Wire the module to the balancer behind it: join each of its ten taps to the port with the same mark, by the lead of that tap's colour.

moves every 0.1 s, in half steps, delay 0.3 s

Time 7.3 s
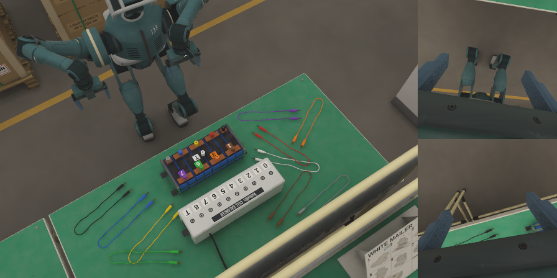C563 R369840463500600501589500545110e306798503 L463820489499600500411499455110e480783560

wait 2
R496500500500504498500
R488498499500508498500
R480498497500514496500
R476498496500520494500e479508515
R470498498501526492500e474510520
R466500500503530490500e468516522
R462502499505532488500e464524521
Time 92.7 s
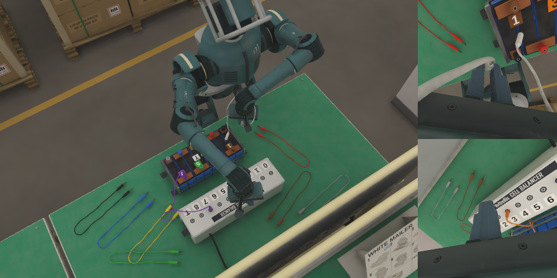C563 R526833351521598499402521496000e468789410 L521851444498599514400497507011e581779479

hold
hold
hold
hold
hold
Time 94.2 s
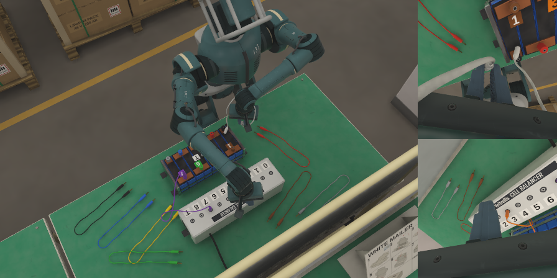C563 R526833351521598499402521496000e468789410 L521851444498599514400497507011e581779479

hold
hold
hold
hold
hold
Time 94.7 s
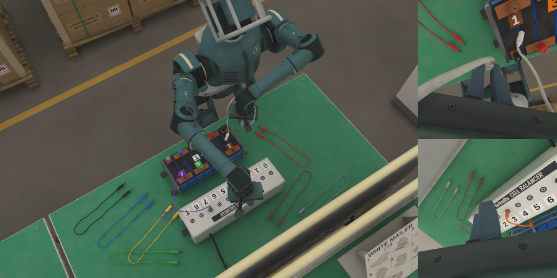C563 R526833351521598499402521496000e468789410 L521851444498599514400497507011e581779479

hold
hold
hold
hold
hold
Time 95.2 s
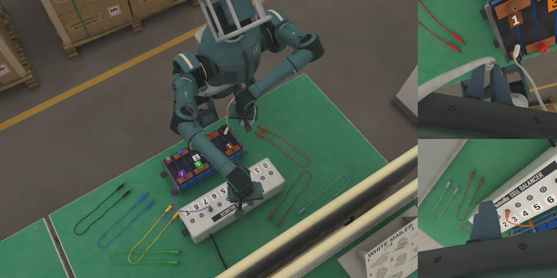C563 R526833351521598499402521496000e468789410 L521851444498599514400497507011e581779479

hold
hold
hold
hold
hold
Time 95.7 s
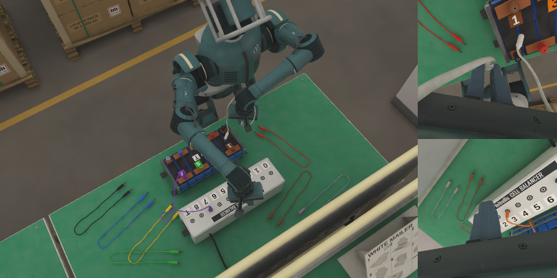C563 R526833351521598499402521496000e468789410 L521851444498599514400497507011e581779479

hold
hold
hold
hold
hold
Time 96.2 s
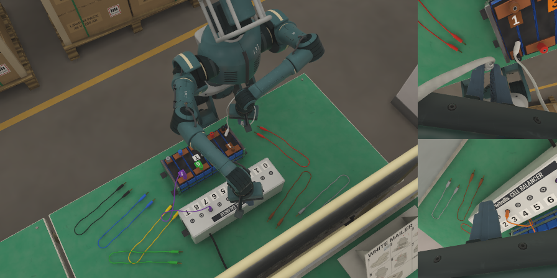C563 R526833351521598499402521496000e468789410 L521851444498599514400497507011e581779479

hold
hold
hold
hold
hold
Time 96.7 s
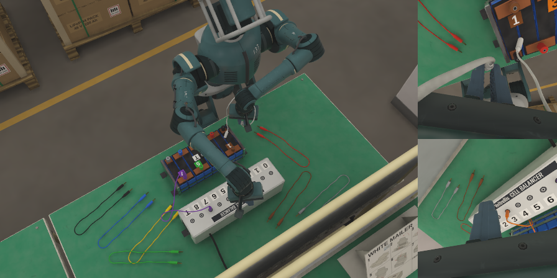C563 R526833351521598499402521496000e468789410 L521851444498599514400497507011e581779479

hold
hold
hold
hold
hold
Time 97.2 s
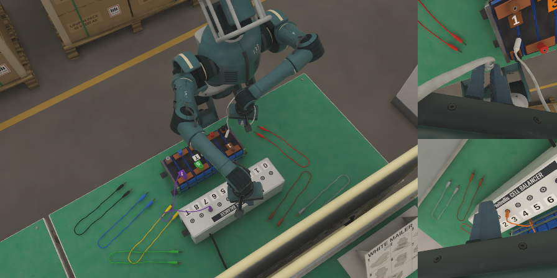C563 R526833351521598499402521496000e468789410 L521851444498599514400497507011e581779479

hold
hold
hold
hold
hold
